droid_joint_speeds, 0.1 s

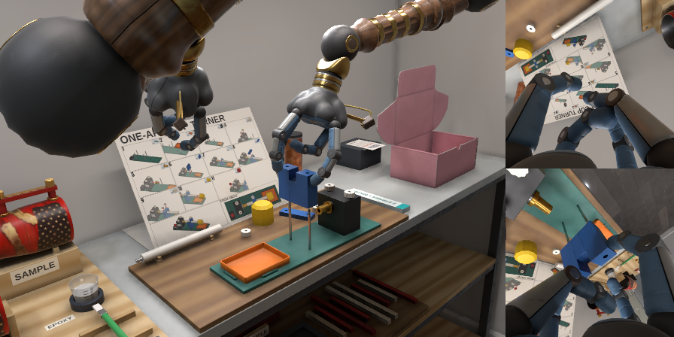R joints 41 67 -115 114 63 -51 -11, 514 43 198, 1 47 -88, 0 88 47, 6, tips 0 35 122, 52 -1 181, 0 60 179, -52 -1 181. L joints 73 54 -101 122 34 -72 -25, 678 240 290, 55 -15 -82, -17 94 -29, 0, tips 0 -2 173, 30 0 179, 0 25 113, -29 0 179. Torso joints 564. Base. Camera -144 686 515, 74 -59 -32, -63 -77 -5

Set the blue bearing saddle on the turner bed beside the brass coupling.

[0.03, 0.02, 0.00, 0.03, 0.02, -0.01, -0.01, 0.97, 0.000, 0.000, 0.000, 0.000, 0.000, 0.000, 0.000, 0.000, 0.000, 0.000, 0.000, 0.000, 0.00, 0.00, 0.00, 0.00, 0.00, 0.00, 0.00, 1.00, 0.000, 0.000, 0.000, 0.000, 0.000, 0.000, 0.000, 0.000, 0.000, 0.000, 0.000, 0.000, 0.000, 0.000, 0.000, 0.00]
